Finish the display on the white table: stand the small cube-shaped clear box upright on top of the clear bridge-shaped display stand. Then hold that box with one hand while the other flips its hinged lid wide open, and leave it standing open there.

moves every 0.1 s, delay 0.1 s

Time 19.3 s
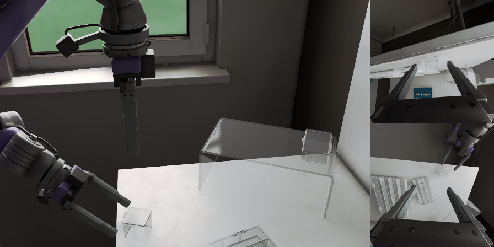C529 R477584388500600500488500599080e396572400 L464649410580557484520500598080e359559485

hold
hold
hold
L507505498500503500500
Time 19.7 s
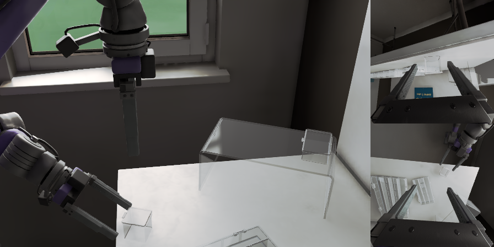C529 R476584388500600500488500599080e396572400 L465649409580557483520500598080e359559485

L514510497500505500488
L516511497
L513510497
L507506498
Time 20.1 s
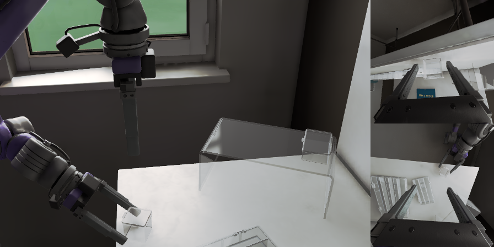C529 R477584388500600500488500599080e396572400 L470653408579557480525500597068e363561482

hold
hold
L500499500500500500476
hold
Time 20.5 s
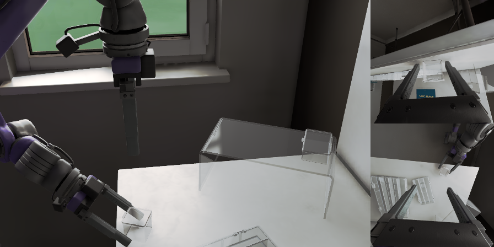C529 R476584388500600500488500599080e396572400 L471653408579557480525500597061e364562481

hold
hold
L500499500
L500491500500500500495
L500482500
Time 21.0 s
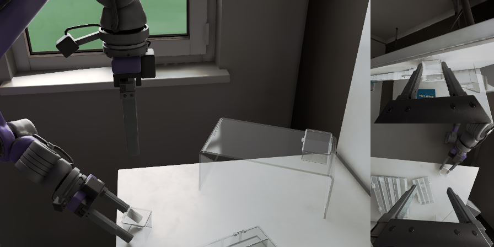C529 R476584388500600500488500599080e396572400 L471653407579557480525500597048e364562481

L502475502
L504471503
L505475503
L504482502
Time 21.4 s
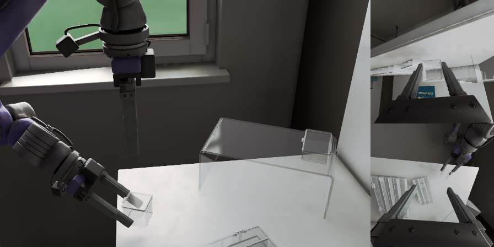C529 R476584388500600500488500599080e396572400 L472642408579558480525500597048e360559485

L502491501
hold
hold
L500500500
L501499501500501500500
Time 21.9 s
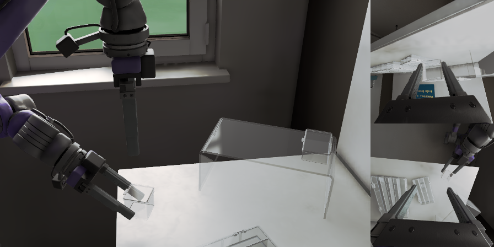C529 R476584388500600500488500599080e396572400 L473638409579557480525500597048e358559487

L508494506500502500500
L517489512500503500500
L526483518500506500500
R501501501 L533478522500508499500
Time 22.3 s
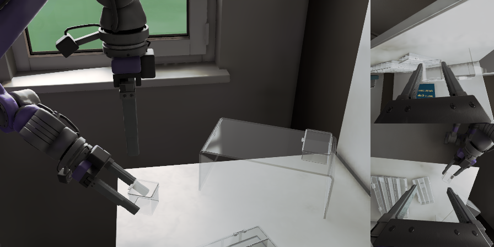C529 R476584388500600500488500599080e396572400 L477636411579558478527500596048e358559488

R505503504501498497500 L537475525499508499500
R510506509503496494500 L538475526500508500500
R514509514505494492500 L537475526500508500500
R518511516506492490500 L537475526500508499500
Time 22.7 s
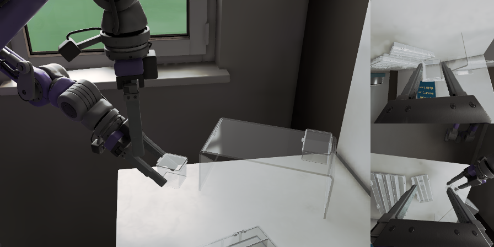C529 R479585390504600502485499599080e391569401 L492626422575558468539500592048e359559490

R520513518507492488500 L539478527500508499500
R520513519507492488497 L540482527500508499500
R520512519507492488500 L541489528500508499500
R521512519507492488500 L542495529500507499500
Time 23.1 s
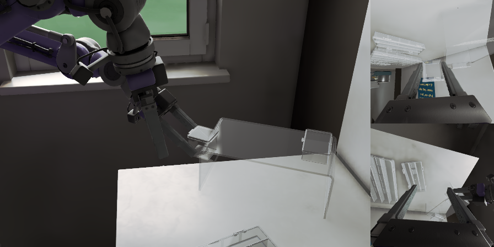C529 R487591397519597513473493596078e382563404 L509616433571558460549500587048e367562490

R521512519507491488500 L542499529500507500500
R520512519507491488500 L540503528500506500500
R520512519507492488500 L533511523500504499500
R520511519507492488497 L524517516500503499500
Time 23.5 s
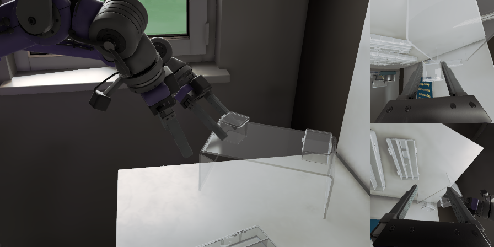C529 R496596406534590526459489591077e376561405 L527616446566558452558500581048e383570490

R519511519507491488500 L513517509
R519511519507491488500 L506514504
R519511519507492488500 L501509501
R519511519507492488500 L500504500500500500513
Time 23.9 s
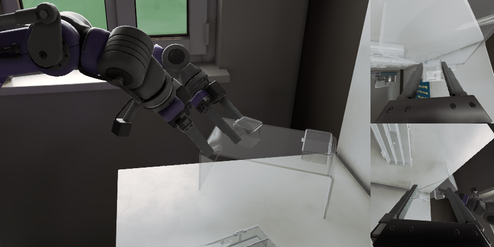C529 R504601414545580540446489583077e375561405 L534622451566557450560500580048e390576491

R518511519507491488500
R519511519507491488500
R519511519507492488500
R518511519507492488500 L499500501
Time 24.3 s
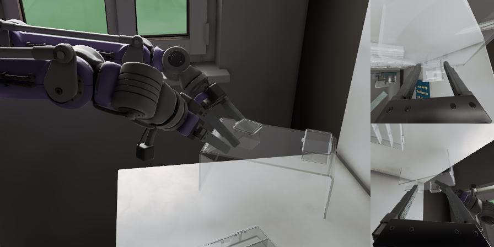C529 R513606423552566554434491574074e378562405 L534623451566557450560500580061e390576491

R516510518507493490497 L493497505
R514510517505494492500 L487493510
R513511517504495494500 L484491513499499498500
R513512518503497495500 L484492514497498496500
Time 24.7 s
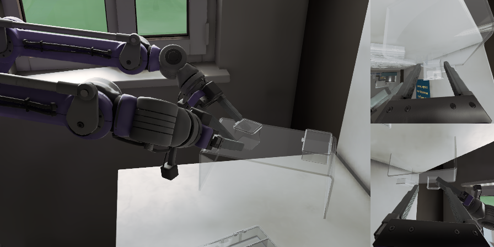C529 R520611430555552565425496566071e384564404 L531622453566557450561500580061e387573492

R514512518502498496500 L485493516494497492500
R513513517502497496500 L486493517492497490460
R512512517502497496500 L487493516493497490460
R512511516502498497500 L489494513494497491460
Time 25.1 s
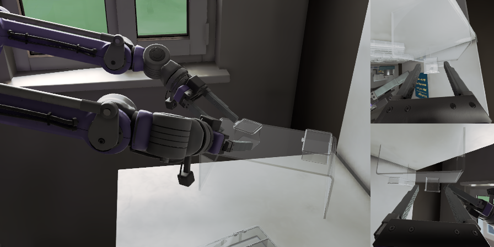C529 R526616438555546570422498562071e390568404 L524619460573546449557500582055e377567494

R509509512501499498500 L493496509496498494460
R505506508501499498500 L496498505497499496500
R503502504 L498499502
hold
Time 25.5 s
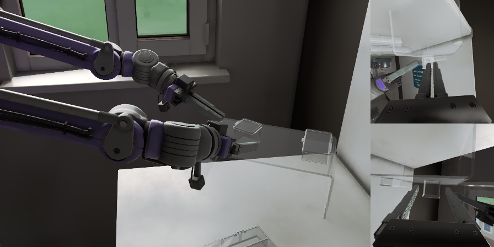C529 R530620444555542572420500560071e394571405 L521617464579534449555500584000e373564495

hold
hold
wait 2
R505505506 L503501497
R510509512500500500497 L505502493
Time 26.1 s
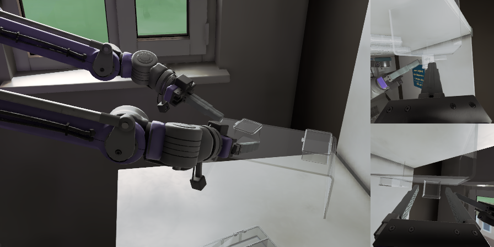C529 R530620444555542572420500560071e394571405 L521617464579534449555500584000e372564495

R510508512 L508503492
R507505508 L510502492
R503503504500500500476 L511501492
L511502492
